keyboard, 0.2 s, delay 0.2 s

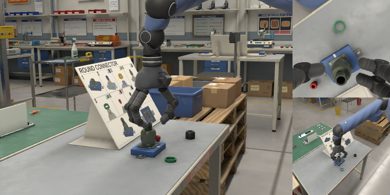R 17 297 1144, 0 100 -1, -86 0 -51, 55, tips 0 -39 163, 15 38 165, -15 38 165. Camera 1246, 0 19 98, 100 2 0

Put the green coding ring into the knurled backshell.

> d13 f13 s18 q15 thumb 0 0 1
